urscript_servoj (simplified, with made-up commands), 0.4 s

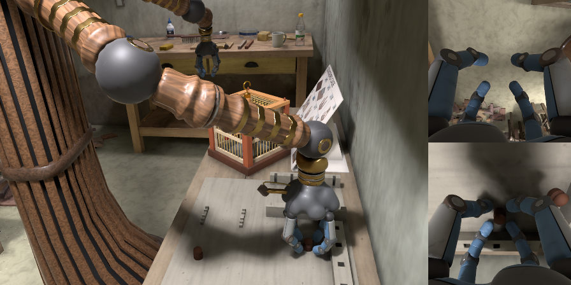R joints 49 70 -113 69 77 -62 -9, 723 -392 33, 0 0 -100, 79 61 0, 41, tips 0 -29 179, 30 0 179, 0 31 179, -31 0 179. L joints 41 64 85 52 -66 -78 38, 367 940 107, -1 0 -100, 67 -74 -1, 60, tips 0 40 179, 40 0 179, 0 -40 178, -40 0 178. Torso joints 493. Camera 584 -1123 673, -9 89 -44, 100 7 -7
right: servoj([0.8490, 1.2147, -1.9756, 1.2109, 1.3423, -1.0828, -0.1643])
right: rq_move(201)
right: set_thumb([0.000, -0.029, 0.179])
right: set_index([0.030, 0.000, 0.179])
right: set_middle([0.000, 0.031, 0.179])
right: set_ring([-0.031, 0.000, 0.179])
left: servoj([0.7164, 1.1117, 1.4810, 0.9050, -1.1540, -1.3557, 0.6600])
left: rq_move(176)
left: set_thumb([0.000, 0.040, 0.179])
left: set_index([0.040, 0.000, 0.179])
left: set_middle([0.000, -0.040, 0.178])
left: set_ring([-0.040, 0.000, 0.178])
set_torso([0.493])

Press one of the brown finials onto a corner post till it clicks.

right: servoj([0.8454, 1.2140, -1.9729, 1.2042, 1.3440, -1.0834, -0.1679])
right: rq_move(218)
right: set_thumb([0.000, -0.022, 0.179])
right: set_index([0.022, 0.000, 0.179])
right: set_middle([0.000, 0.025, 0.179])
right: set_ring([-0.023, 0.000, 0.179])
left: servoj([0.7160, 1.1117, 1.4812, 0.9062, -1.1537, -1.3560, 0.6592])
left: rq_move(177)
left: set_thumb([0.000, 0.040, 0.178])
